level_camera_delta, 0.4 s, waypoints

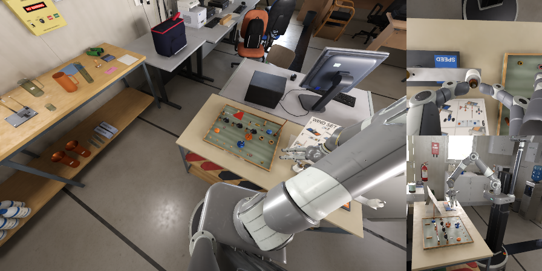R 591 785 288, -9 99 -7, -85 -4 52, 18, tips 0 -22 157, 30 124 157, 0 19 160, -30 123 158. Base. Camera 924, 0 85 53, 100 0 0

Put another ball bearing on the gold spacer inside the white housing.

R490460510499513499501t500500500i500500500m500500500r500501500 B500500500
